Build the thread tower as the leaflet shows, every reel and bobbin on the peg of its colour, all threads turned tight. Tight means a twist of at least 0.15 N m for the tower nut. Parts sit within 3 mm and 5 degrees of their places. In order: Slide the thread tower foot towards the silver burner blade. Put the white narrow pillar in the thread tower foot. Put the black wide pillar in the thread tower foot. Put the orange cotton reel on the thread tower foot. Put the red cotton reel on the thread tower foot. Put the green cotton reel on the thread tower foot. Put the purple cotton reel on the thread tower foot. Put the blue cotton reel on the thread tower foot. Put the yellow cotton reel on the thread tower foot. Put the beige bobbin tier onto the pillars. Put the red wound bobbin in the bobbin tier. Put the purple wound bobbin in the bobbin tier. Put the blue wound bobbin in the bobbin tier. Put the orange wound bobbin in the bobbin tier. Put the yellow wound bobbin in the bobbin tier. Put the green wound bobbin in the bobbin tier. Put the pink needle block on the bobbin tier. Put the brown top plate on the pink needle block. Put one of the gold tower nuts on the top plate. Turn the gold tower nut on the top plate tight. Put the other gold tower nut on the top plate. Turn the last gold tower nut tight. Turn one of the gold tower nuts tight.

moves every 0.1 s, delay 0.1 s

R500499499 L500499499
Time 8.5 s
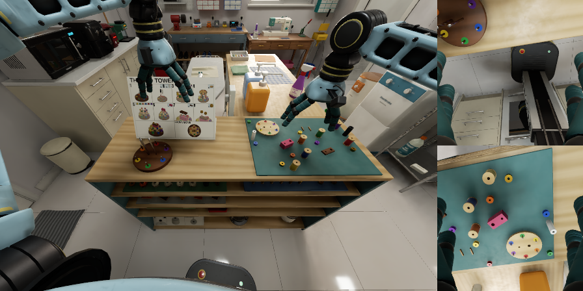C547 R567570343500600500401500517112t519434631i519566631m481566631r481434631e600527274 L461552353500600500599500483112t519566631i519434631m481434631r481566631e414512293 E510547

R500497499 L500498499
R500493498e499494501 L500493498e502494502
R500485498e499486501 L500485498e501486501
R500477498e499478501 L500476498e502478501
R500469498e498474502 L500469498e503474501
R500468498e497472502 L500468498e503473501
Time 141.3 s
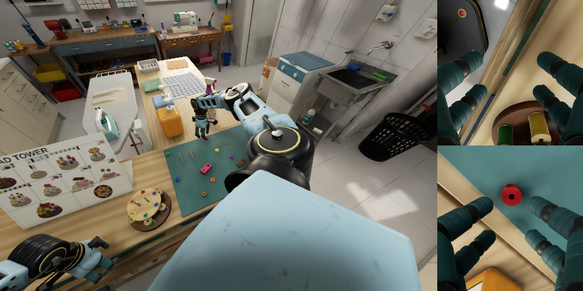C550 R475659405500600499474499404030t519477631i519524631m481523631r481477631e518568352 L406651255500600500422500562048t519532631i519468631m481468631r481532631e398551194 E440550

hold
hold
hold
R500498498
R500498497
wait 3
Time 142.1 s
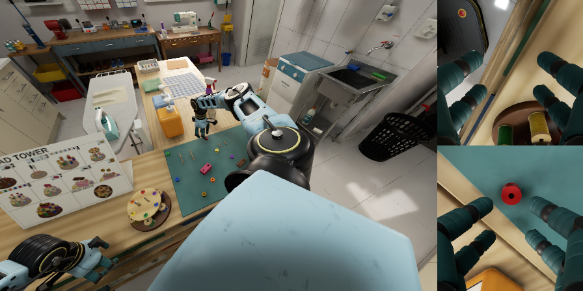C550 R475659405500600500474500404030t519477631i519524631m481523631r481477631e518567352 L406651256500600500422501562048t519532631i519468631m481468631r481532631e398551194 E440550

R500504497
R500509496
R500514496
R501514497
R501510498
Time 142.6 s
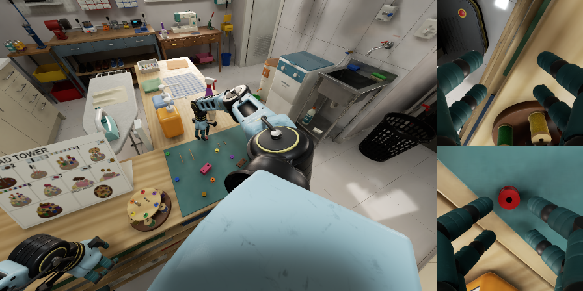C550 R475662404500600500474500404030t519477631i519524631m481523631r481477631e517569351 L406651256500600500422500562048t519532631i519468631m481468631r481532631e398551194 E440550

R501504498501500500500
hold
Rt500505500i500494500m500494500r500506500
hold
Rt500505500i500494500r500506500
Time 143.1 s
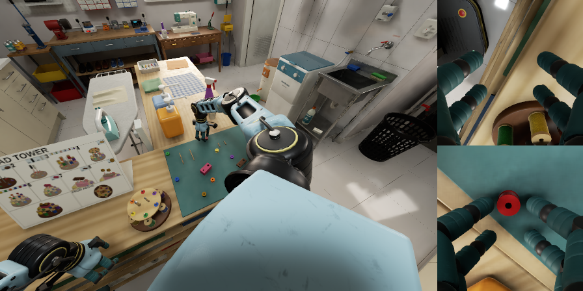C550 R475665404500600500474500404026t519480631i519521631m481521631r481479631e516571351 L406651256500600500422500562048t519532631i519468631m481468631r481532631e398551194 E440550

Rt500505500i500494500m500494500r500505500
Rt500503499i500495498m500495498r500505498
Rt500506498i500490497m500490497r500510497
Rt500508497i500486495m500488495r500513495
Ri500487495
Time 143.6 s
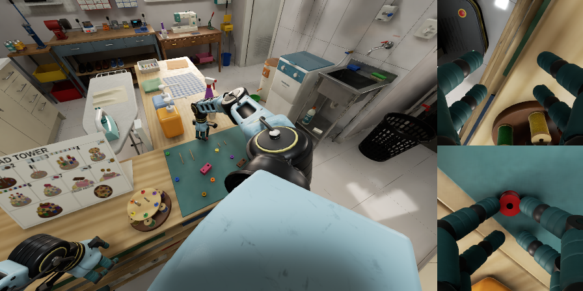C550 R475664404500600500474500404016t519484631i519516631m481512629r481489630e516571351 L406651256500600500422501562048t519532631i519468631m481468631r481532631e398551194 E440550

Rt500509497i500487495m500493497
hold
hold
R498490495
R494482489
R484475474500501500500e515477507
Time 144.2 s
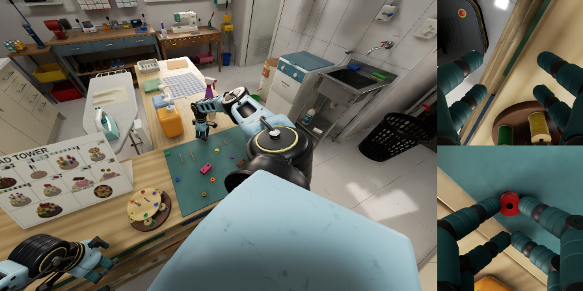C550 R475663404500600500474500404014t519485631i519515631m481507628r481494628e516570351 L406651255500600500422501562048t519532631i519468631m481468631r481532631e398551194 E440550

R475474459500502500500e513476507
R467477447
R464479442500502500500
R462482440499503500500
R462483440
